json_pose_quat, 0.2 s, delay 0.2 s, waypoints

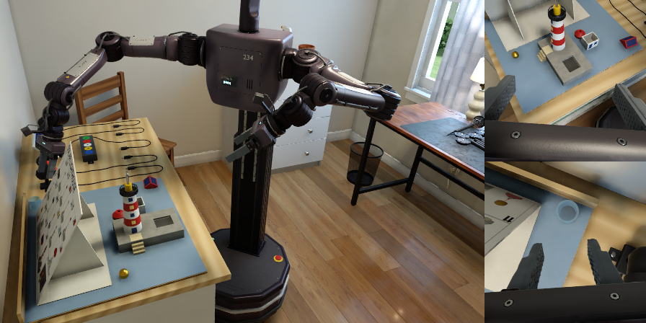R 540 -562 133, 35 -12 -93, -33 -94 0, 49. L 491 127 364, 17 -75 -64, -98 -19 -4, 110. Base. Camera 1403 462 879, -82 -28 -50, -35 94 5
{"right": {"position": [0.540, -0.562, 0.133], "rotation": [0.029, 0.969, -0.164, 0.185], "gripper": 0.049}, "left": {"position": [0.491, 0.127, 0.364], "rotation": [0.257, 0.691, -0.583, 0.341], "gripper": 0.110}, "base": [0.000, 0.000, 0.000]}

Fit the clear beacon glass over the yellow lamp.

{"right": {"position": [0.581, -0.580, 0.104], "rotation": [0.048, 0.952, -0.233, 0.193]}, "left": {"position": [0.491, 0.128, 0.364], "rotation": [0.257, 0.691, -0.583, 0.342]}}
